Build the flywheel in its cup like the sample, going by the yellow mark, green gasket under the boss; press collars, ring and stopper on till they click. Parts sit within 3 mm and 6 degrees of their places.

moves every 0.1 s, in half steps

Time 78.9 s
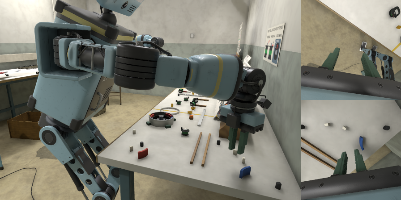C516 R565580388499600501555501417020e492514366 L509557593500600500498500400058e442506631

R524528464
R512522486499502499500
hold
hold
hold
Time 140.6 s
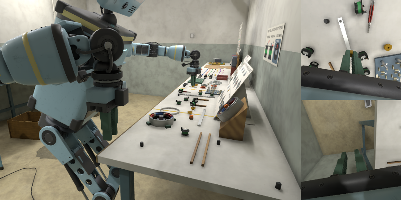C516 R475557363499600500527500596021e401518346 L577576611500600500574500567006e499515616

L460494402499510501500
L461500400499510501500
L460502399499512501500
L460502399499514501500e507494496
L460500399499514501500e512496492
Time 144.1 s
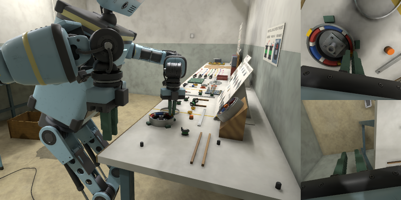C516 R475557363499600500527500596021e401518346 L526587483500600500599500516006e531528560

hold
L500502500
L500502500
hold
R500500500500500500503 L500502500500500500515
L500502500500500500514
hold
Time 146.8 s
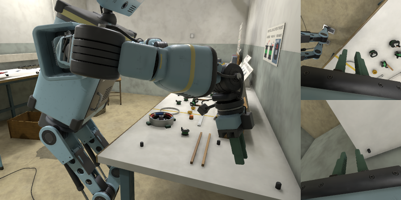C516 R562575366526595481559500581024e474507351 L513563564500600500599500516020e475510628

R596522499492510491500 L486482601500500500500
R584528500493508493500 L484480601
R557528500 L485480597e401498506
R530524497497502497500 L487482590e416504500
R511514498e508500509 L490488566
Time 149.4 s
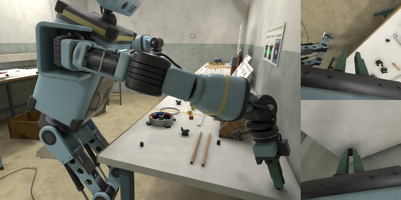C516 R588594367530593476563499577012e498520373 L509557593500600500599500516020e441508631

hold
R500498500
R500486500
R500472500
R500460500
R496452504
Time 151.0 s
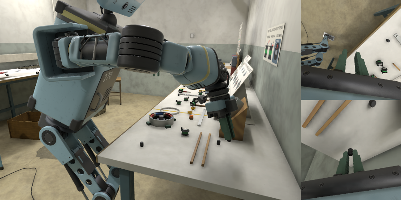C516 R563576404526593472574499567012e494506368 L509557593500600500599500516020e441508631

R443500589499512501500
R443502589500512500500
R443502589501512501500
R442502588501512501500e530498543
R442500588501512501500
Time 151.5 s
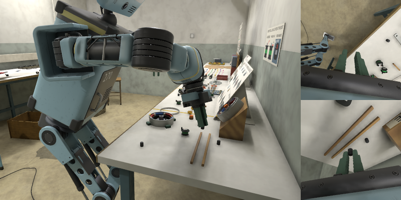C516 R549576425522593470581500559012e501506377 L509557593500600500599500516020e441508631

R442500588499512501500
R442502588499512501500
R445500588500510500500
R443500589501510501500e530506572
R442502588501510501500
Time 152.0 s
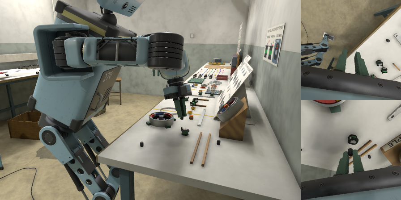C516 R531576452518593467587500549012e510508395 L509557593500600500599500516020e441508631

R442502588500510500500
R443504586500510500500
R448518579500508500500
R457530569500506500500e510510577
R474534543501504501500e504494555
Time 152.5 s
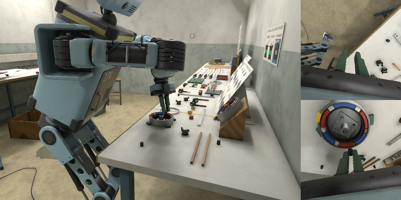C516 R516580474516592465591500542012e515512417 L509557593500600500599500516020e442508631

R489532518e502496526
R497520503e500504506
R499508499500500500500
hold
hold
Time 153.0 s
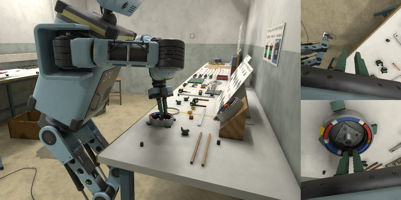C516 R515584476515593465591500541012e515512421 L509557593500600500599500516020e441508631

R500502500
R501506501
R501516501
R500524500
R501528499
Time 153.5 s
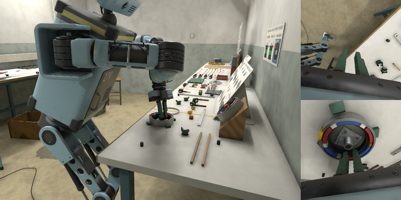C516 R515588476515593466591501541012e515514421 L509557593500600500599500516020e441508631

R501526499
R500520500501500499500
R500512500
R500512500
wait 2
R500504500
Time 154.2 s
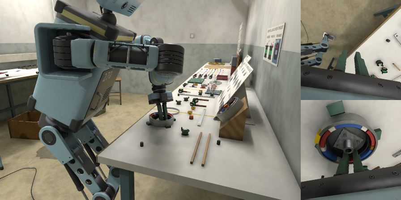C516 R515590476516592465591500541012e515516422 L509557593500600500599500516020e441508631

R500498500500500500500
R500496500
hold
hold
R500496500500500500515
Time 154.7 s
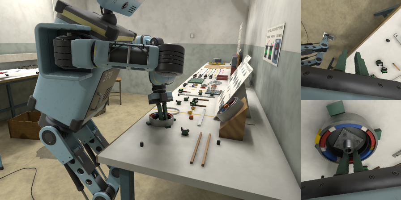C516 R515590476516592465591500541012e515516421 L509557593500600500599500516020e441508631

R500496500500500500512
hold
hold
R500492500
R500478500
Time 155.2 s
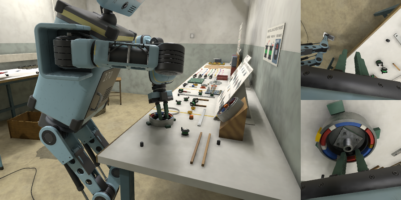C516 R515589476516592465591500541024e515515421 L509557593500600500599500516020e441508631

R497464497500504500500
R494452487500510500500
R485454468504524502500
R472468442507542502500e493484433
R466482426507556502500e489492419
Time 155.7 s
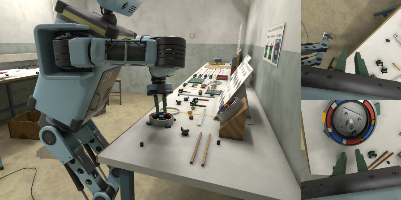C516 R510578466507594466598499518024e515510412 L509557593500600500599500516020e441508631

R463492426507562502500
R464500430508564500500
R465502432510566499500
R467502433510564499500
R468502432509564498500
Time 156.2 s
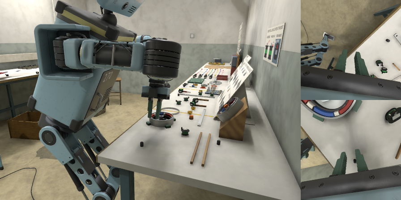C516 R501578447490597476591499458024e507512386 L509557593500600500599500516020e441508631

R467504430506562497500
R467508428506558497500e432502407
R472516439506546497500
R484522461503528497500
R491520481500514500500
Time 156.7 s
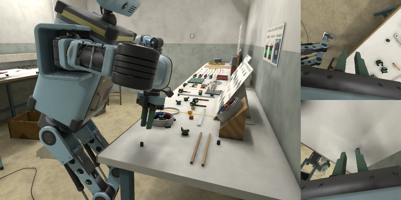C516 R495582432484598486566500425024e491515365 L509557593500600500599500516020e441508631

hold
hold
R500500500
hold
R497502494500502500500
R494504484501506499500
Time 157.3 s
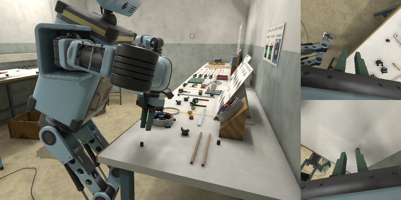C516 R494583431484598486565500424024e490515363 L509557593500600500599500516020e441508631

R490510468501516499500
R484520452499526499500
R484534458500524500500
R491544478500512500500
R497542494
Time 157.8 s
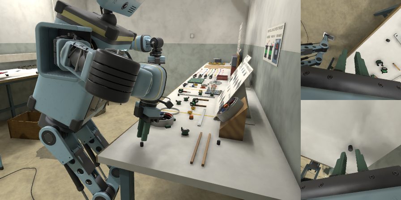C516 R491588422482598489551500414024e480519355 L509557593500600500599500516020e441508631

R501530501
R500518500
hold
hold
hold
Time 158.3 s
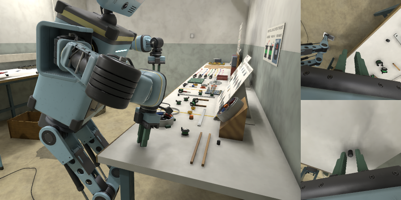C516 R491594422483598489551500414024e480521356 L509557593500600500599500516020e441508631

R501500501500500500476
hold
hold
hold
R500498500
R500486500e501486499
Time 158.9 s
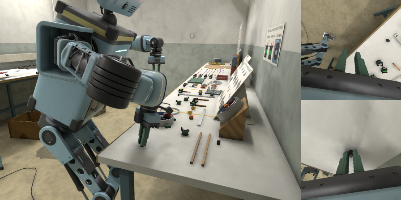C516 R491594422482598489551500414012e480521356 L509557593500600500599500516020e441508631

R500472500
R500462500
R501454504
R505444520500502500500
R512442540500504500500
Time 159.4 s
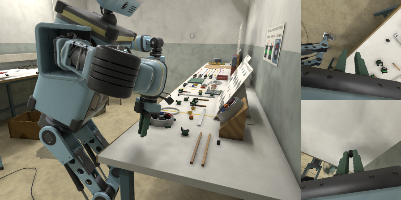C516 R492583424483598489551499414012e481515356 L509557593500600500599500516020e441508631

R519458566500504500500e563480551
R525478588500504500500e578490572
R526492598500506500500e579500585
R528500599500506500500e572506589
R528502599501506501500e562506590
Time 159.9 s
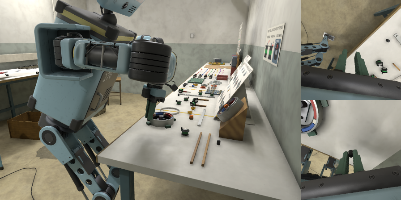C516 R497577444482598490547499412012e501513376 L509557593500600500599500516020e442508631

R528500596500506500500
R528502599501506499500
R526506598501506499500
R525518588501506499500
R522530575
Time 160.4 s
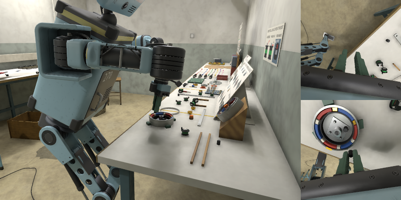C516 R504577471481598491542500409012e512516401 L509557593500600500599500516020e441508631

R515536546
R506532519
R501520501
Re500496500
hold
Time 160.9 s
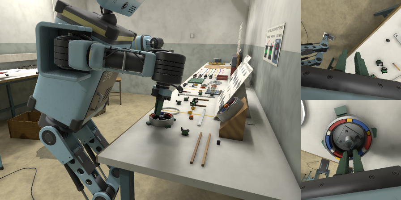C516 R507585480481598492541500409012e513520408 L509557593500600500599500516020e441508631

hold
R499502499
R499506499
R499516499
R499526499
